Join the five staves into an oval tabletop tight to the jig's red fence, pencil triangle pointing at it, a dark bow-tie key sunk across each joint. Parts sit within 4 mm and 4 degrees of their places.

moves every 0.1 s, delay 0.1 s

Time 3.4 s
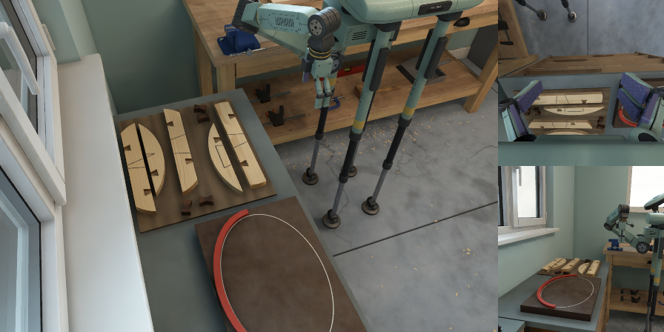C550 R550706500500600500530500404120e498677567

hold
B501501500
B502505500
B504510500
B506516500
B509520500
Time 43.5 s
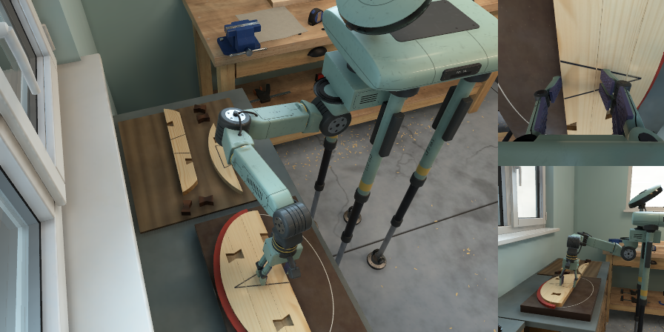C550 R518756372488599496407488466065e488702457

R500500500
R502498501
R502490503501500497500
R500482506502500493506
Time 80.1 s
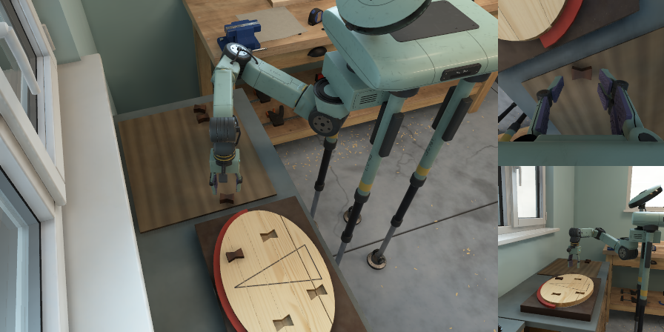C550 R482752442500600500400500503060e487698533

R500507500
hold
hold
R500508500
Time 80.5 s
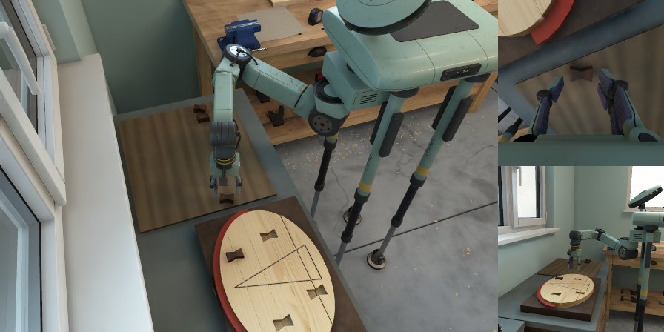C550 R482756443499600500400499504060e487700533

R500516500500499499500
R500519500
R499516500
R500510501
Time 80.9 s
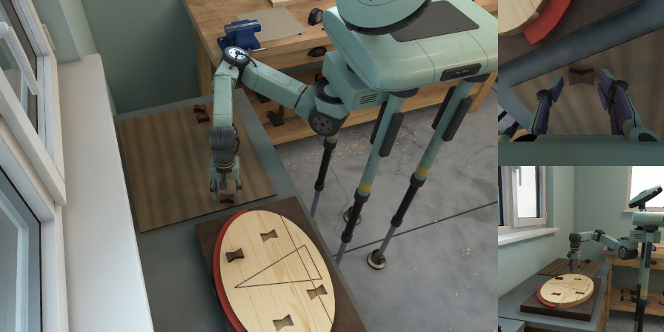C550 R482762443500600500400500503060e486703534

hold
hold
R500500500500500500475
hold
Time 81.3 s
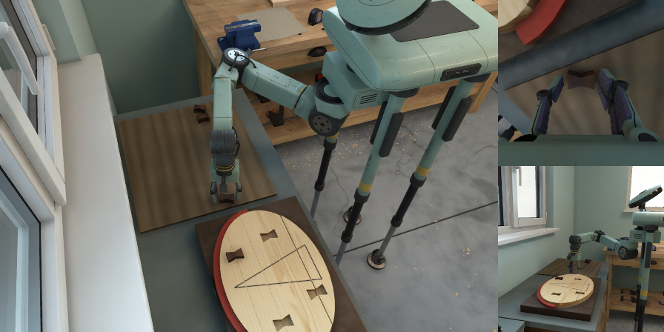C550 R482764443500600500400500503060e486704534

hold
hold
hold
hold
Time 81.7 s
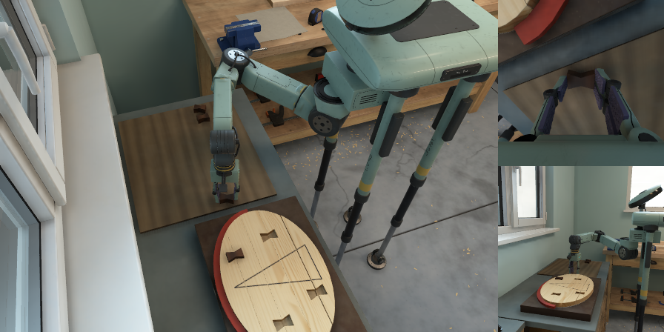C550 R482764443500600500400500503046e486704534

hold
hold
hold
hold
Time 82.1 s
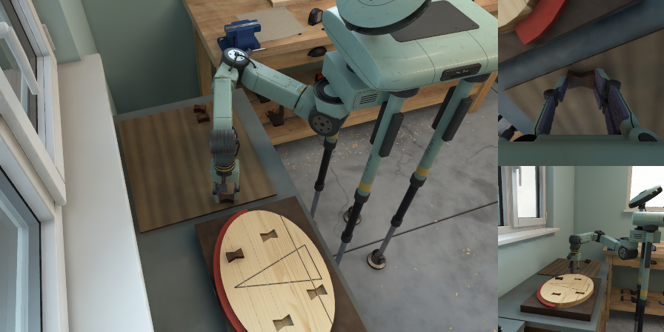C550 R482764443500600500400500503045e486704534

R500493500
R500483500
R500468500
R501457497
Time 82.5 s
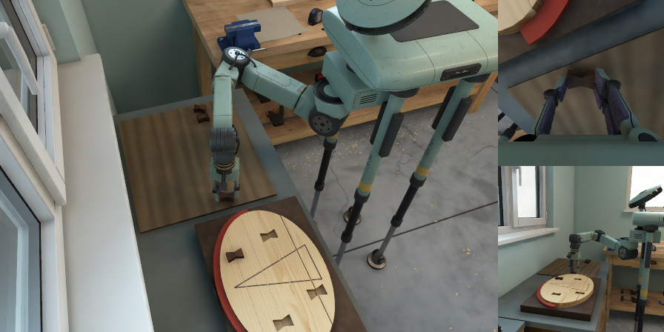C550 R482761443500600500400500503045e487702534

R505455485500498500500
R511461470500496500500
R517477456501495500500
R521492446500495500500
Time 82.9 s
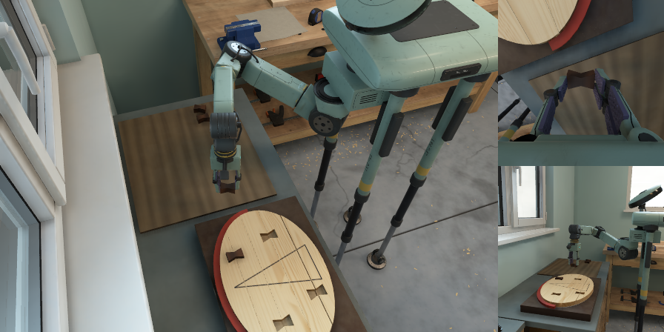C550 R484743437500600500400500500045e487693527

R522500444500495500500
R522500443499494500500
R521500444499494500500
R521500443499494500500
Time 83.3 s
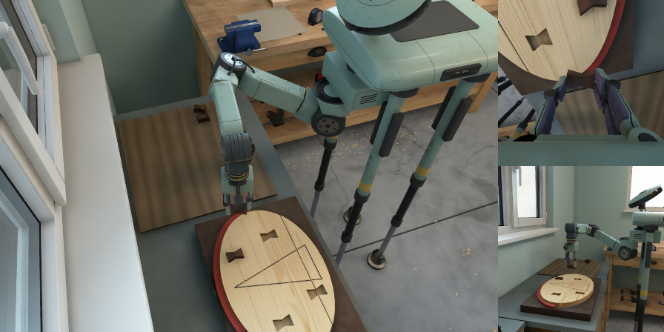C550 R493741414500600501400501492045e483689503

R521500444499495501500
R522500443499495501500
R521501443499494501500
R521501444498494500500
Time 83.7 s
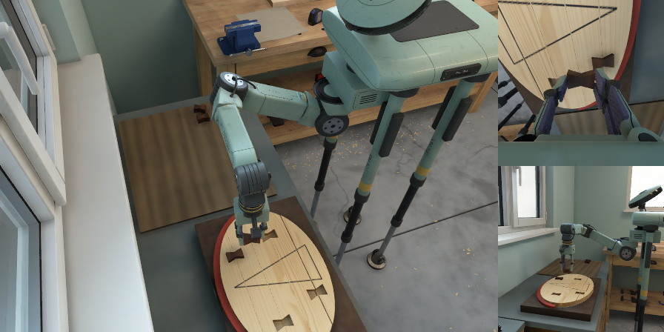C550 R503741389500600501401500484045e485689477

R521500444498494500500
R521500443499494500500
R522501442499494501500
R521502444499495501500
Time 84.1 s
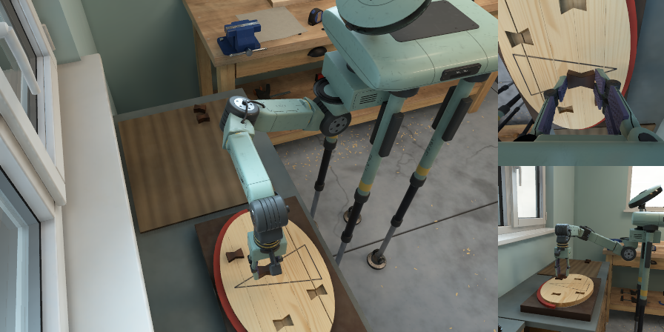C550 R512740365501600501403501475045e495691452

R518502450499495501500
R515504458498496501500
R510510472498497501500
R505515485
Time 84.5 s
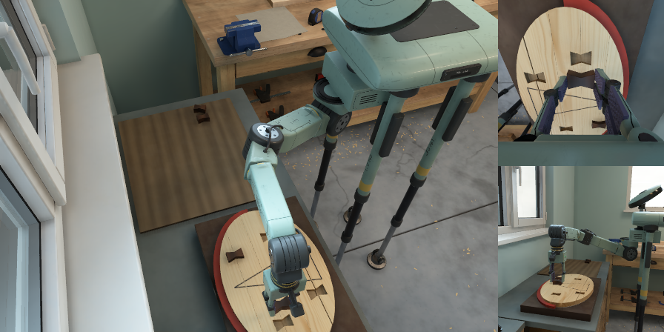C550 R521741343500600501405501468045e511695431

R501516493
R500515498
R499509500
hold
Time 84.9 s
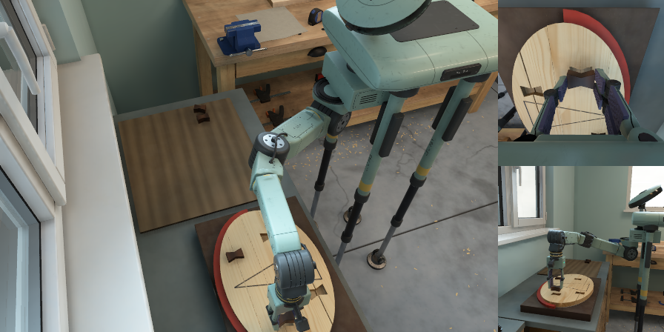C550 R522748339500600500406500466045e513699428

hold
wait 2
R500504500
R500508501
R500509501
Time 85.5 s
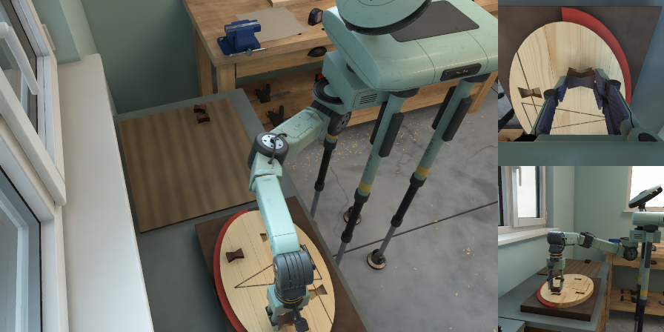C550 R522749339500600500406500466045e512699428

R500507500
R500506500
R500506500
hold
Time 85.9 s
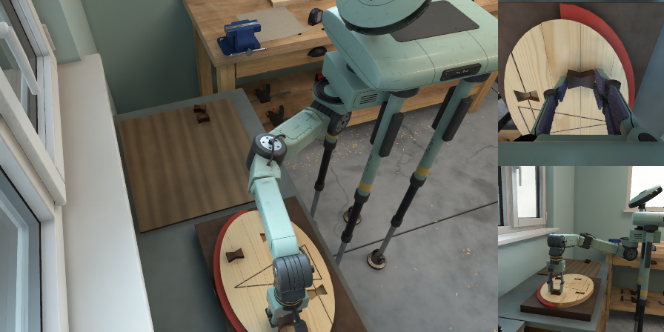C550 R522752339500600500406500467045e511701429

hold
R500500500
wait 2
R500503500
R500505500
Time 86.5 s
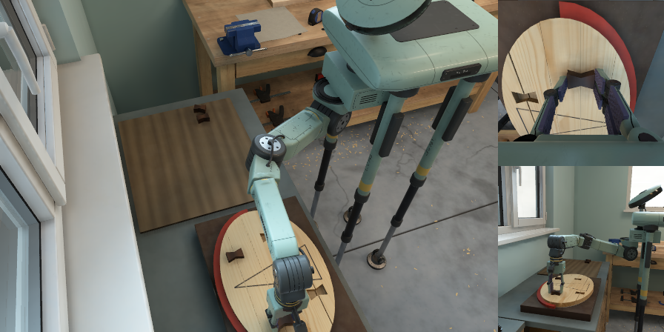C550 R522753339500600500406500467045e511701429

R500505500
R500504500
hold
hold
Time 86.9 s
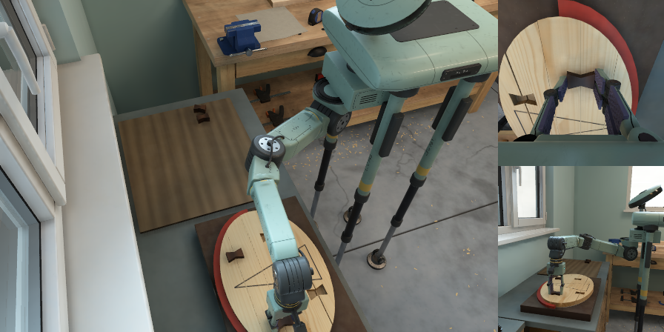C550 R522755339500600500406500466045e510702429

hold
hold
R500501500500500500515
hold
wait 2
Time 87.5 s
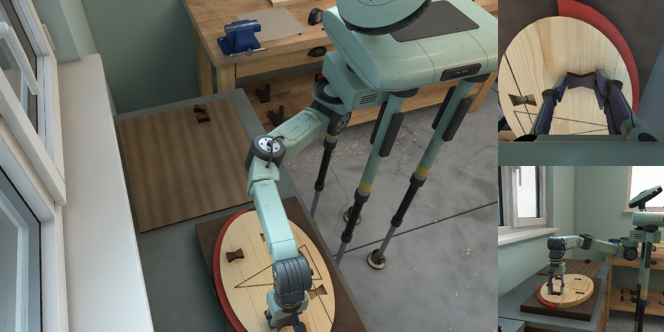C550 R522756339500600500406500467052e510702429

hold
hold
R500496500
R500489501
R497482509
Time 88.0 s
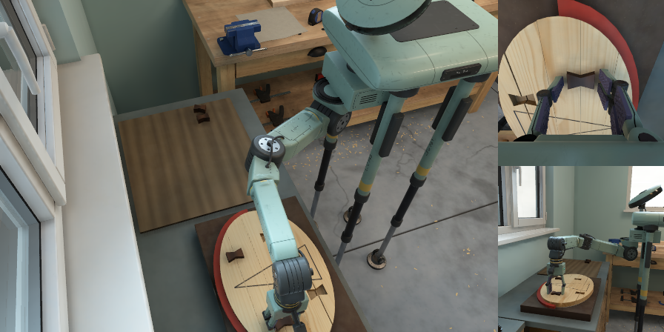C550 R522755339500600500406500467060e510702429

R492477523
R487481539
R483490550
R481498556501500499500
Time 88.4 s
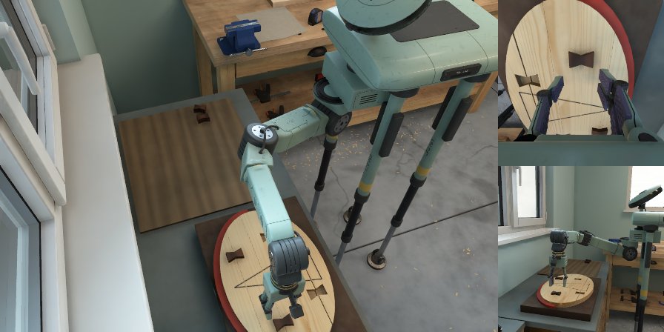C550 R519747349499600499406499466060e503696438

R480500559
R480500559
R481501558
R482501557
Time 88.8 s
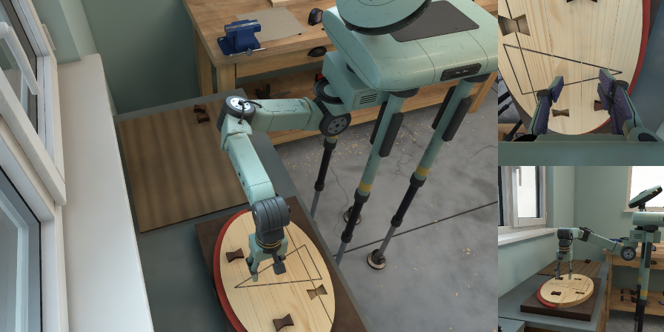C550 R510746373500600499406499466060e489693461

R481500557
R480500559
R481500558
R481501558
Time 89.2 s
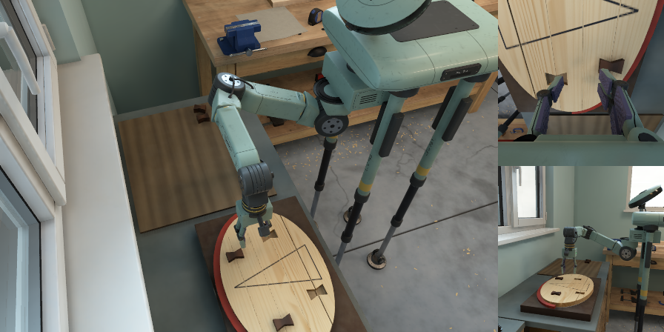C550 R502746398500600499406499466060e482692487

R481501557e500508557
R481500557e504509557
R481500557e508510557
R481500557
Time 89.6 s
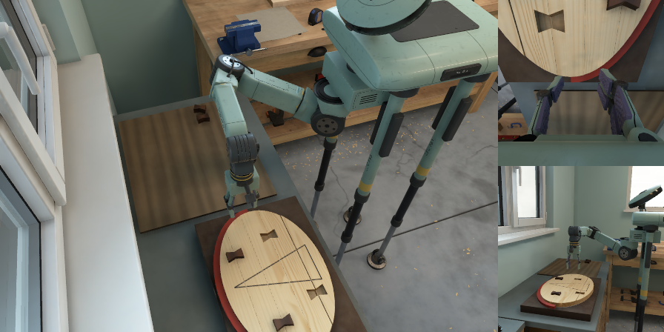C550 R494746423500600499406499466060e482694513

R480501558
R480501558
R481500557
R481500558e529508549
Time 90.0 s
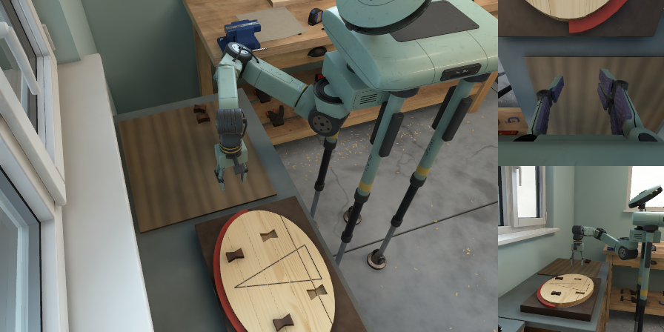C550 R486746448500600499406500467060e489699537

R480500557e536497546
R480500556e536499541
R480500558e538499538
R481500557e539494532
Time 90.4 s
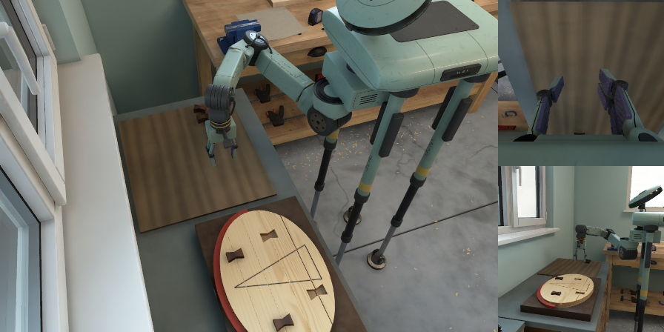C550 R477746473500600500406500466060e504701558

R481500558e537500529
R481500556e531507524
R480500557e533496519
R481500556e531492515
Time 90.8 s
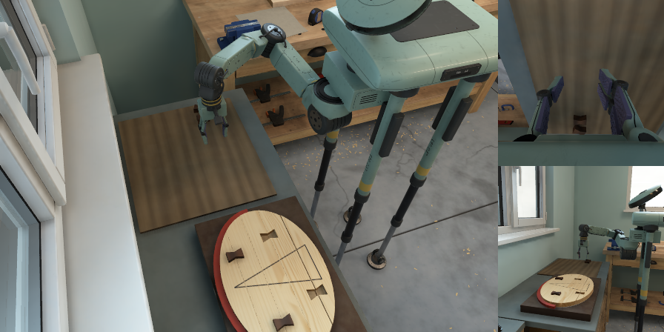C550 R469746498500600499406500467060e519702571

R481500558e526499513
R480500557
R480500557
R483507550
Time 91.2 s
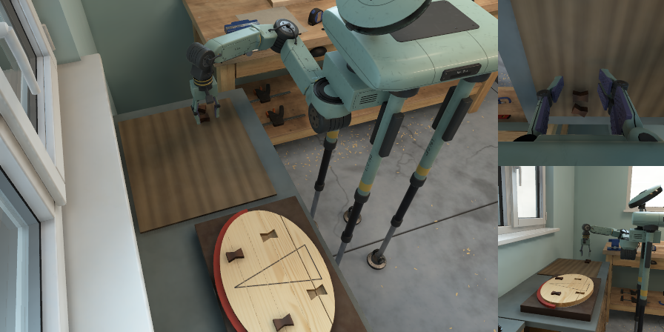C550 R460746522501600500406501466060e531702577

R487519538500500501500
R492525523
R496522509
R499514501
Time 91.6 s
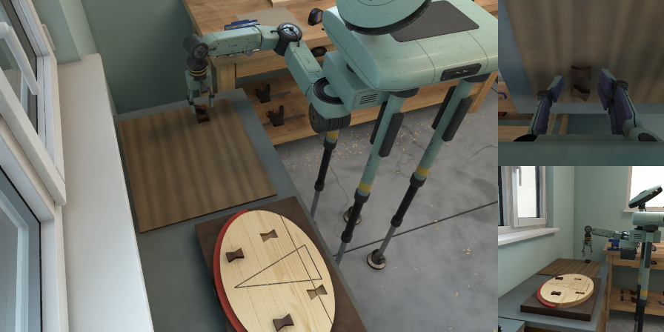C550 R455753540501600499406500466060e534707580

R500506499
hold
hold
R500508500
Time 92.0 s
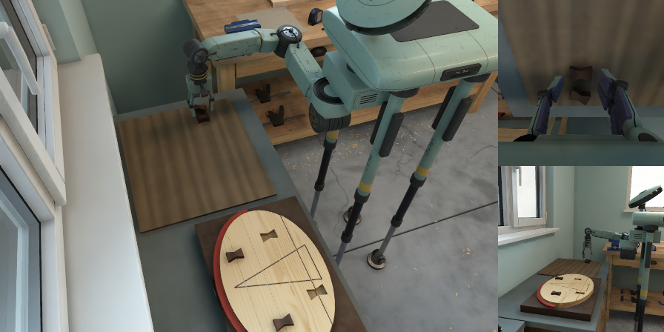C550 R454756540500600500406500466060e535709580

R500515500
R500518500
R500517500
R500510500
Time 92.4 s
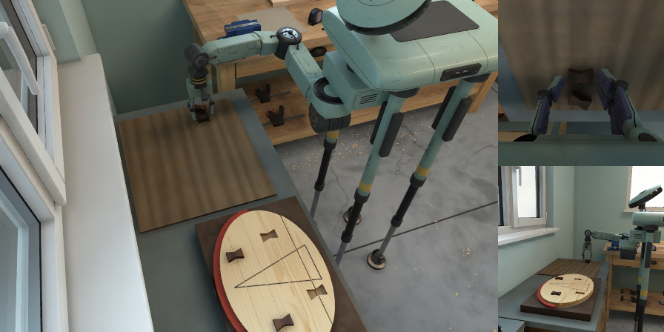C550 R454762540500600500406500466060e535712580

hold
hold
R500500500500500500475
hold
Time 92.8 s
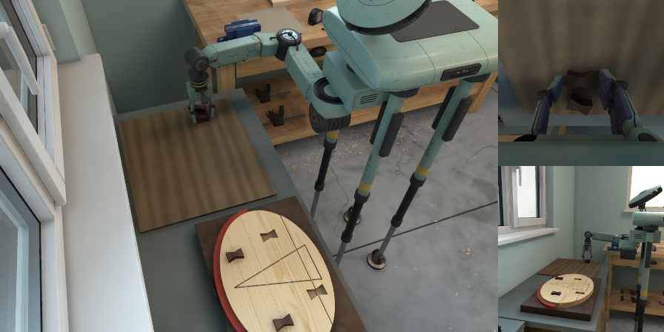C550 R454764540500600500406500466060e535713581

hold
hold
hold
hold
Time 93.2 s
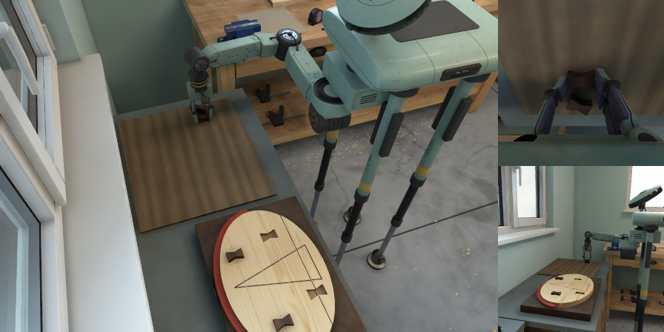C550 R454764540500600500406500466045e535713581

hold
hold
hold
hold
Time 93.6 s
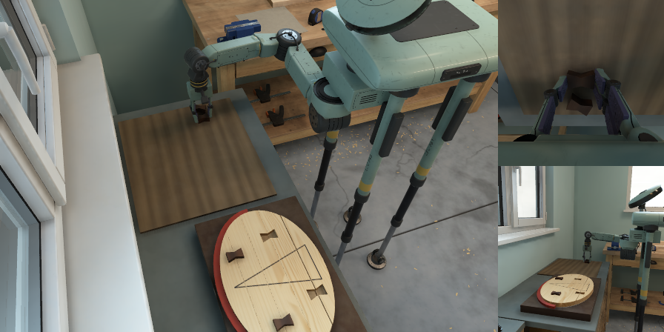C550 R454764540500600500406500466045e535713581

R500493500
R500483500
R500468500
R501457497
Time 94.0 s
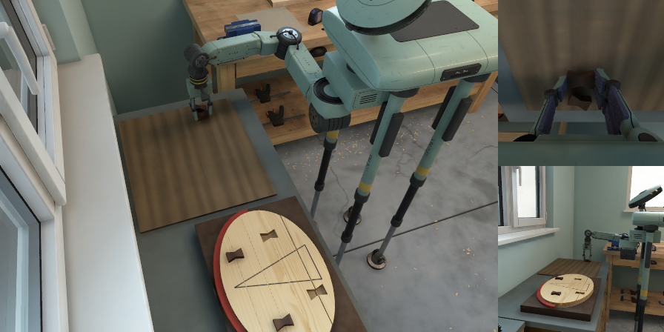C550 R454759540500600500406500466045e535711580

R506455485e501461491
R512460471e502458489
R519477458e498475491
R522492449
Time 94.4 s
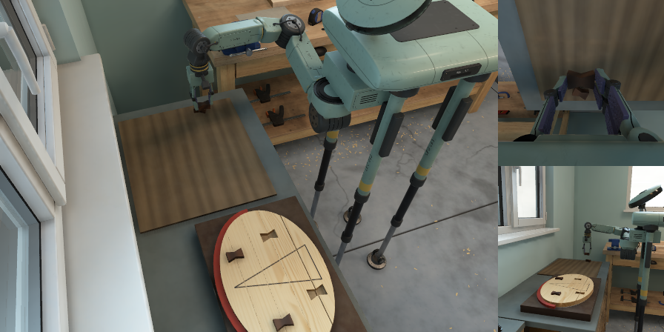C550 R458741532500600500406500467045e535697577

R523500445e487496493
R524501446e483499492
R524501446
R524501445
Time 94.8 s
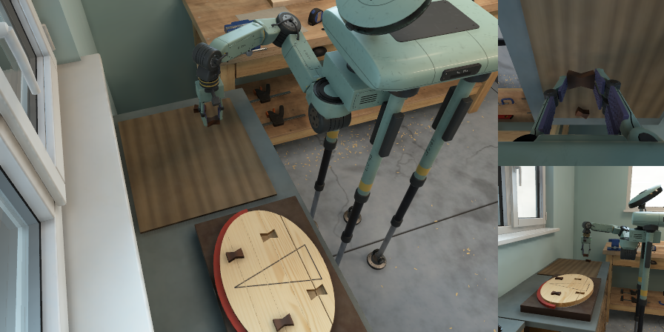C550 R468741508500600500406500466045e531694574

R524500445
R524501444500500499500e471491479
R524501444e465499477
R524501445e460506473
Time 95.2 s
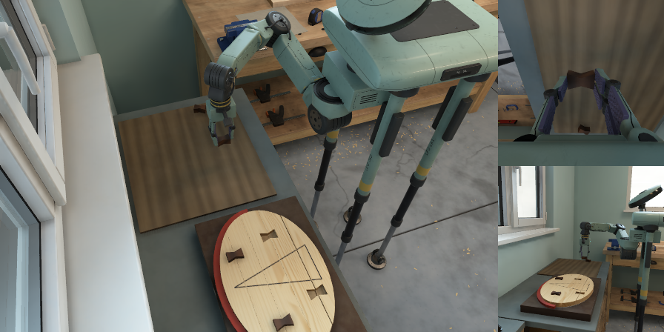C550 R479741484500600501406500467045e520689566

R524500446e463501468
R524500445e460503462
R524500445e462502457
R523501446e462506452
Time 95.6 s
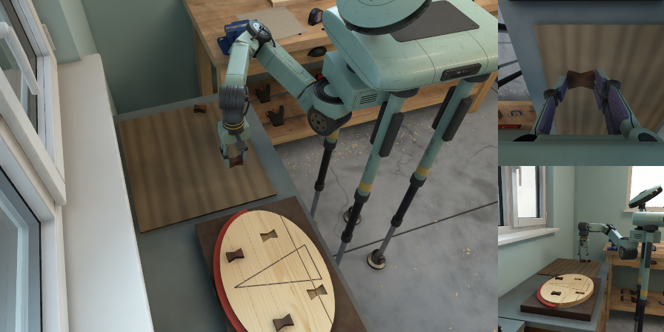C550 R489741460500600501406500466045e503689552

R523500445e466503448
R523500446e474496446
R524500445e475502441
R523500446e481502441
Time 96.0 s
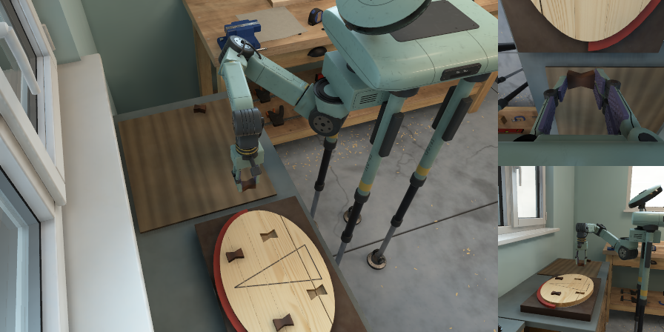C550 R500741437500600501406500467045e489689528

R523501445e488497440
R523500446e490505438
R521501452e493509445
R518504459e498506454
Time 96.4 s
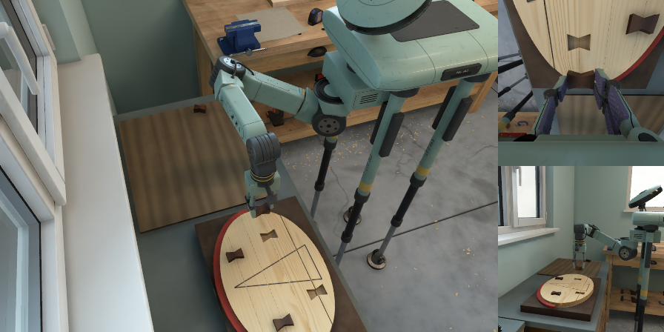C550 R510741413501600501406501466045e482690502

R511509474
R505513486
R501515495
R500514499
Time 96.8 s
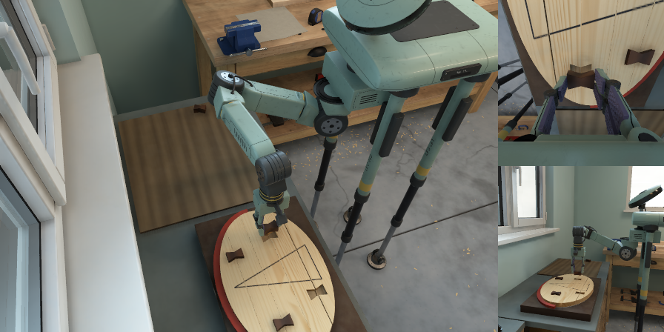C550 R515745403500600500406500466045e482692487

R500508500
R500502500
hold
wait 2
R500504500
